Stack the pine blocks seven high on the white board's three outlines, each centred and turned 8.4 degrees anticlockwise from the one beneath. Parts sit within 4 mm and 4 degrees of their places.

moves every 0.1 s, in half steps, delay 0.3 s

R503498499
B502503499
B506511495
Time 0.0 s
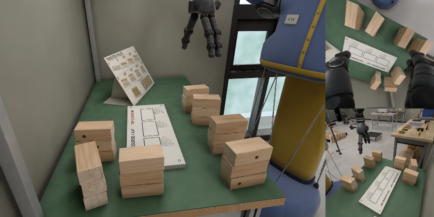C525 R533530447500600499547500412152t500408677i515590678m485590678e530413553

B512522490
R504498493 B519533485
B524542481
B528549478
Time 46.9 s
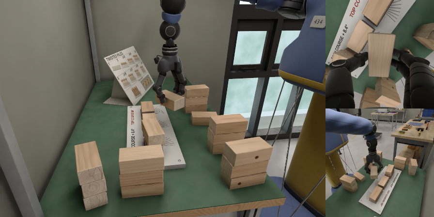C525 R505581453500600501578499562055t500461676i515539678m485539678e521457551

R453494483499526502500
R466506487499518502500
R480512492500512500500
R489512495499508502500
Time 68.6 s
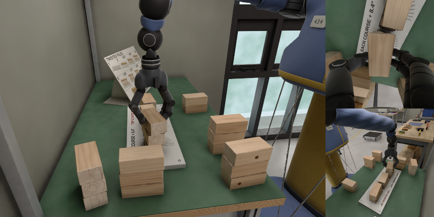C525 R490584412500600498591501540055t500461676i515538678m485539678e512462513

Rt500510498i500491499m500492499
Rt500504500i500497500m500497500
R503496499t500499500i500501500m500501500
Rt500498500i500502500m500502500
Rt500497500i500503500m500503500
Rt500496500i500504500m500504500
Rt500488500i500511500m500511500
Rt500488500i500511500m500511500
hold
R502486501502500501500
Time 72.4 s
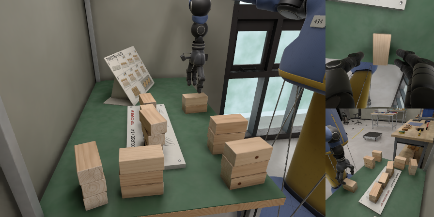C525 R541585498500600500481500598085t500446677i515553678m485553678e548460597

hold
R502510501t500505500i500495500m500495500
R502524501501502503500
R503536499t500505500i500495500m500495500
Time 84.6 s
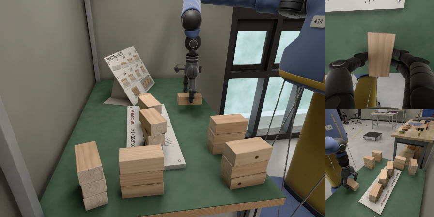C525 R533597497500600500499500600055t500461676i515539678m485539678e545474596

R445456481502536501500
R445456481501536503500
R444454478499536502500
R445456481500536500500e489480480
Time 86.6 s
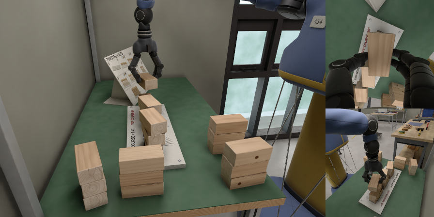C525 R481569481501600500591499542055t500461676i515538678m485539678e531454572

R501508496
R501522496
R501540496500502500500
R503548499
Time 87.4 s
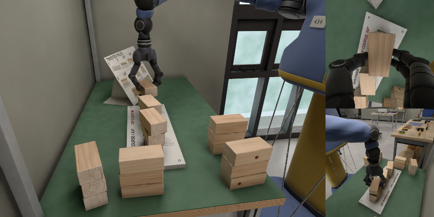C525 R480579480501600500591500541055t500461676i515539678m485539678e530459570

hold
R502498501
hold
hold
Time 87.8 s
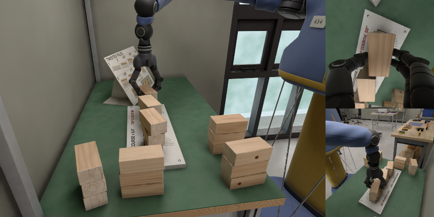C525 R481584480500600500591500541055t500461676i515539678m485539678e528461569

Rt500511498i500491499m500492499
R503496499t500504500i500497500m500497500
Rt500499500i500501500m500501500
Rt500498500i500502500m500502500
Rt500497500i500503500m500503500
Rt500496500i500504500m500504500
Rt500488500i500511500m500511500
Rt500488500i500511500m500511500
hold
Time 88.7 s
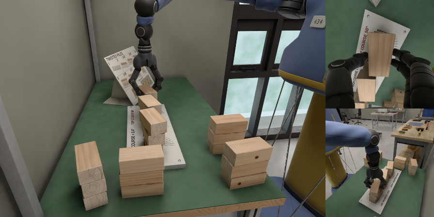C525 R480584480500600500591500541060t500459677i515541678m485541678e529461570

R503486499i500504500m500504500
R505468497502498501500
R513450491502494501500
R522440482500490500500
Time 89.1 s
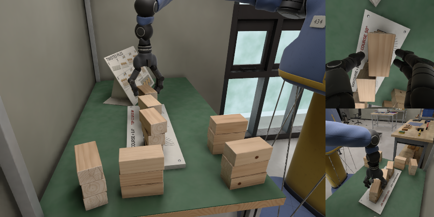C525 R480584480500600500591500541083t500447677i515552678m485552678e529461570

R537444468500484500500
R554456454500476500500e498472480
R568474443501468498500
R576486438501464498500
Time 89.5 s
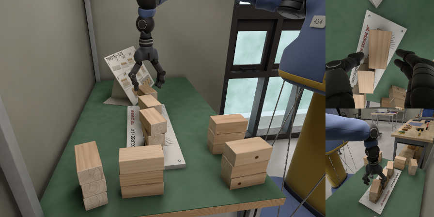C525 R482577479500600500590500544085t500446677i515553678m485553678e530457570

R581494435500464500500
R583496434500462500500e484490457
R581498433501462498500e482488450
R581500433499462497500e482490449
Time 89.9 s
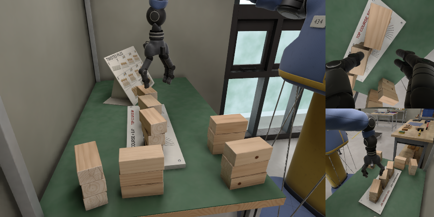C525 R496569467500600500578500563085t500446677i515553678m485553678e528452565

R581500433499464497500
R581498433498462499500
R581498433500462500500
R583500434501462498500e481490431
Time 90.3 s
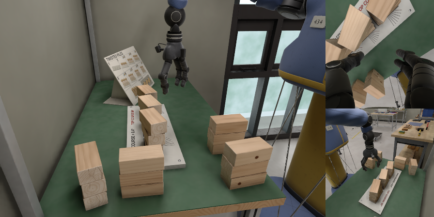C525 R512569453499600501557500582085t500446677i515553678m485553678e525449554

R581500433499462497500e485492428
R579498434499464497500e487492427
R581498435498464499500
R581500433498462499500
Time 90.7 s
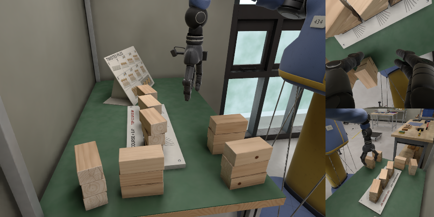C525 R530570439499600501532500595085t500446677i515553678m485553678e520446539

R578502438501464498500
R567504445501468498500
R553510458498476499500
R539516470498484499500e496510459
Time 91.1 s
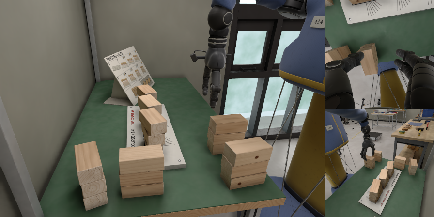C525 R546570425499600500505500600085t500446677i515553678m485553678e518444520

R524518484500490500500
R514516490
R506510494498498499500
R503504497
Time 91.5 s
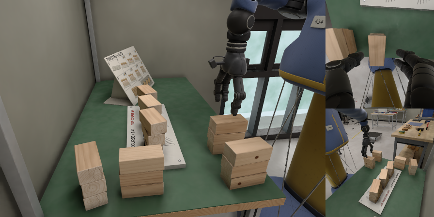C525 R557572416499600500488500599085t500446677i515553678m485553678e517445505

hold
hold
R504500499t500501500i500499500m500499500
R505510497t500505500i500495500m500495500
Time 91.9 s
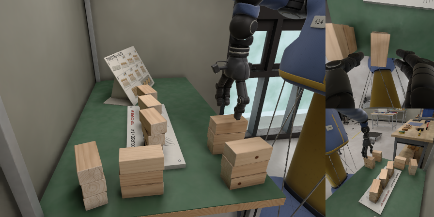C525 R559575415500600500484500599085t500446677i515553678m485553678e516447503

R506522495503502499500
R504534495t500505500i500495500m500495500
R503538497t500505500i500495500m500495500
R504538499t500505500i500495500m500495500
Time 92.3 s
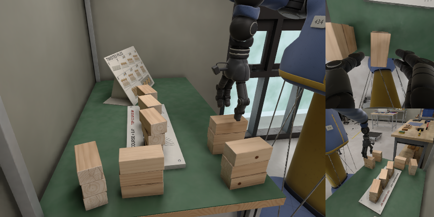C525 R559577414500600500484500599080t500448677i515551678m485551678e516448503

R502530501t500505500i500495500m500495500
R503522499t500505500i500495500m500495500
R503514499t500505500i500495500m500495500
R503508499t500505500i500495500m500495500
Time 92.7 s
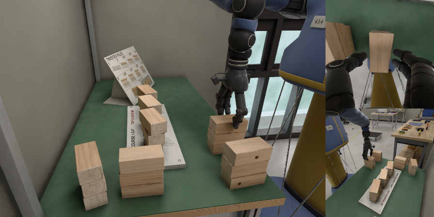C525 R560585414501600501485499599068t500454677i515545678m485545678e514454500

Rt500505500i500495500m500495500
Rt500501500i500499500m500499500
Rt500505499i500496499m500496499
R503500499t500511497i500492498m500492498
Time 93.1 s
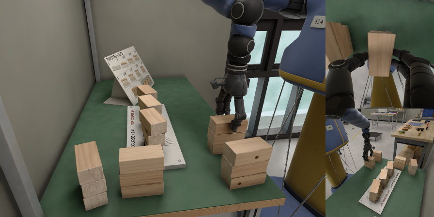C525 R559588414500600501485499599058t500460677i515540678m485540678e513457499

Rt500515497i500489498m500489498
Rt500514497i500489498
Rt500514497i500488498m500489498
hold
hold
R503500499
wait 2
R498482499500502500500e503486511
R492464500497504501500e506474523
R475452499497512501500e506470533
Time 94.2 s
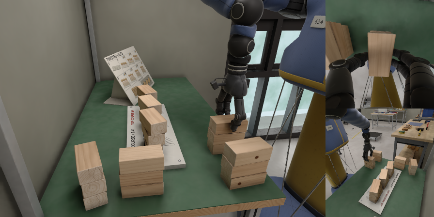C525 R560589414500600501485499599055t500462676i515539678m485539678e513457499

R461450498500520500500e508472536
R440454496500530500500e507480538
R428462495500536500500e505486539
R420468494500538500500
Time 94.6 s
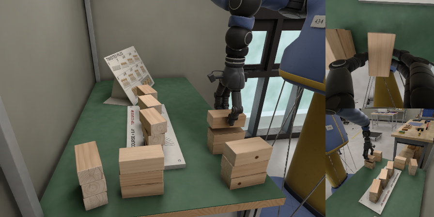C525 R557583414500600500489500599055t500462676i515539678m485539678e514453502

R420468496502538501500
R420466496502538501500
R422466495501538503500
R422470495499538502500e504496516
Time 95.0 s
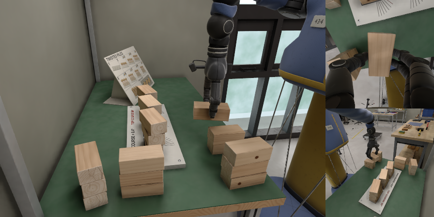C525 R540574414500600500517500599055t500462676i515539678m485539678e515449510

R421470497499538502500e505490510
R421472497501538503500e510468501
R421474497501540503500e513462493
R422476495499538502500e506484495
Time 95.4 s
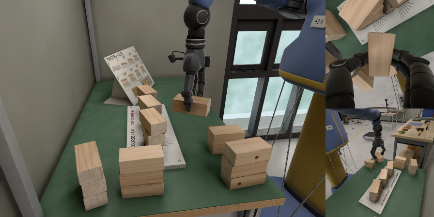C525 R523568413501600500544500590055t500462676i515539678m485539678e516447514

R421480497499538502500e498506499
R425484498499536502500e495512494
R436490497499532502500e497510491
R453500496501524503500
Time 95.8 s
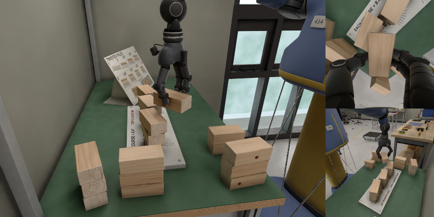C525 R505563412501600500567500574055t500462676i515539678m485539678e518441514

R470508497501516503500
R482512497499510502500
R492512500
R498506499
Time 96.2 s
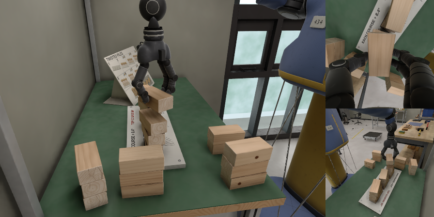C525 R492563412501600500582499558055t500462676i515539678m485539678e518443512

hold
hold
hold
hold
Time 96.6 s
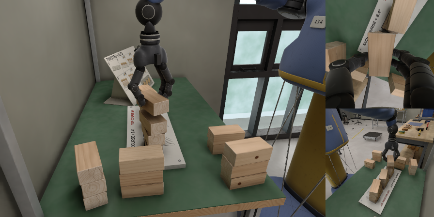C525 R490566412500600500583500555055t500462676i515539678m485539678e517445512

R503508499500502500500
R503520499500504500500
R503528499
R503526497
R503518497
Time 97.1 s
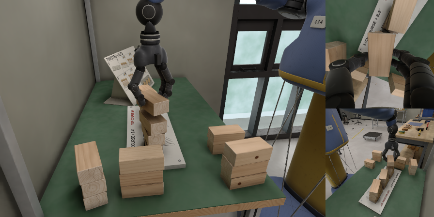C525 R490566412500600500584500555055t500462676i515539678m485539678e517446512

R503510499
hold
hold
Rt500511498i500491499m500492499
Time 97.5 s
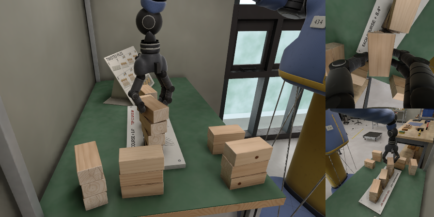C525 R490572412500600500584500554055t500462676i515539678m485539678e515450511

R503496499t500504500i500497500m500497500
Rt500499500i500501500m500501500
Rt500498500i500502500m500502500
Rt500497500i500503500m500503500
Rt500496500i500504500m500504500
Rt500488500i500511500m500511500
Rt500488500i500511500m500511500
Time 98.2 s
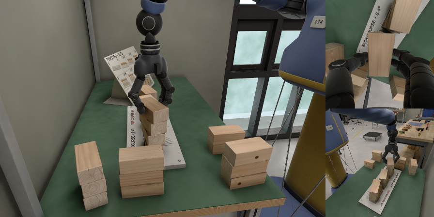C525 R490572412500600500584500554059t500459677i515541678m485541678e515450511

R503496499
R504480499
R506460500502498501500
R513444498502494501500t500499500
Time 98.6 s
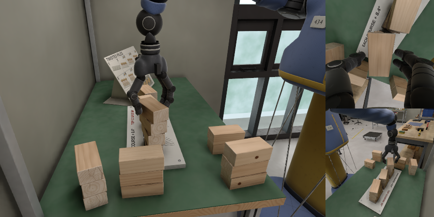C525 R490572412500600500584500554081t500448677i515551678m485551678e515450511

R526438498500490500500e511464504
R546446502500480500500e514460510
R564460503500470500500
R575476502500464500500
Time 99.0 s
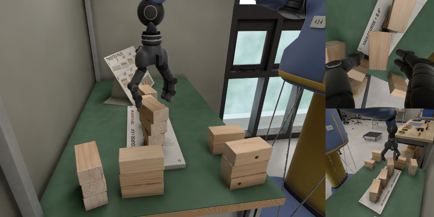C525 R492564412500600500583500556085t500446677i515553678m485553678e517446512

R577490501501464498500
R577504501501464498500
R579512501501462498500
R579522501501462498500e500500494
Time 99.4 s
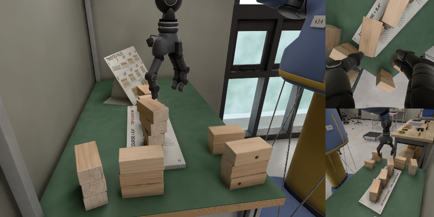C525 R505557412499600500568501573085t500445677i515553678m485553678e519438515

R579528501501464498500
R579534501500464500500
R579536501500462500500
R579536501501462498500
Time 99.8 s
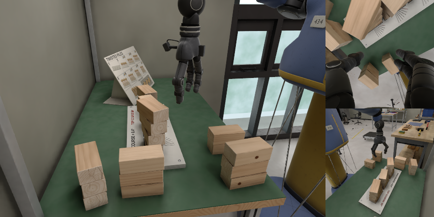C525 R521561413499600500546500589085t500445677i515553678m485553678e520437514

R581536502501464498500e493518477
R581538502501464498500e493516475
R579538501500462500500e492520472
R571538501500466500500e490526472
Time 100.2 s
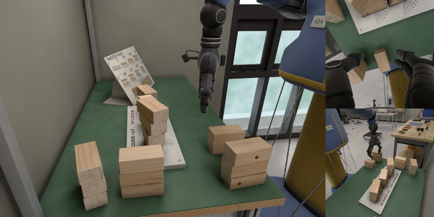C525 R538569413499600500520500598085t500445677i515553678m485553678e519439510

R561538500499472497500e491528474
R544540499499480497500e492528479
R529538501500488500500
R516530501500494500500
